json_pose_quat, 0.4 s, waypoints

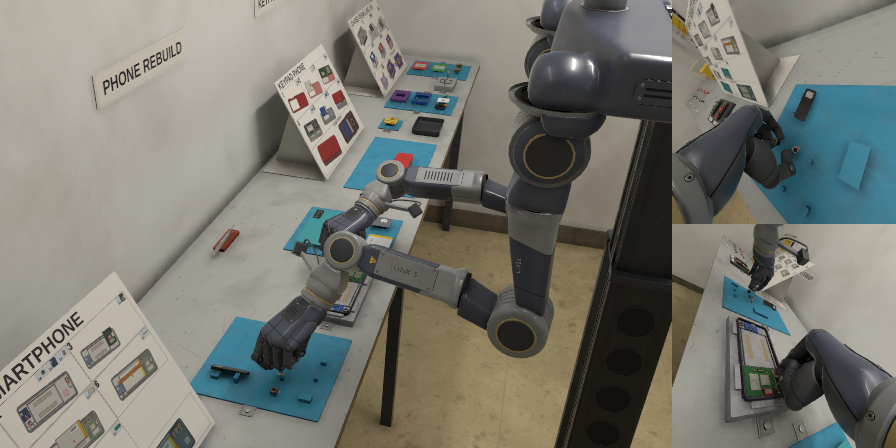R 452 -60 36, 19 37 -91, 42 81 41, 0, tips 21 44 80, 18 48 124, 6 43 74, -10 41 66, -22 39 60. L 457 265 34, 3 3 -100, -61 -79 -5, 8, tips 18 -31 107, 18 -63 108, 7 -44 74, -10 -40 66, -21 -39 60. Base. Camera 120 1131 849, 24 -84 -49, -96 -28 2
{"right": {"position": [0.452, -0.060, 0.036], "rotation": [0.049, 0.234, 0.949, 0.204], "gripper": 0.000, "thumb": [0.021, 0.044, 0.080], "index": [0.018, 0.048, 0.124], "middle": [0.006, 0.043, 0.074], "ring": [-0.010, 0.041, 0.066], "little": [-0.022, 0.039, 0.060]}, "left": {"position": [0.457, 0.265, 0.034], "rotation": [0.022, -0.945, 0.325, -0.009], "gripper": 0.008, "thumb": [0.018, -0.031, 0.107], "index": [0.018, -0.063, 0.108], "middle": [0.007, -0.044, 0.074], "ring": [-0.010, -0.040, 0.066], "little": [-0.021, -0.039, 0.060]}, "base": [0.000, 0.000, 0.000]}

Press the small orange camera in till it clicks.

{"right": {"position": [0.452, -0.060, 0.024], "rotation": [0.048, 0.234, 0.950, 0.203], "thumb": [0.021, 0.044, 0.081], "index": [0.017, 0.048, 0.125], "ring": [-0.010, 0.040, 0.067], "little": [-0.022, 0.039, 0.059]}, "left": {"position": [0.457, 0.265, 0.033], "rotation": [0.021, -0.945, 0.325, -0.009], "thumb": [0.018, -0.030, 0.106], "little": [-0.021, -0.039, 0.059]}}
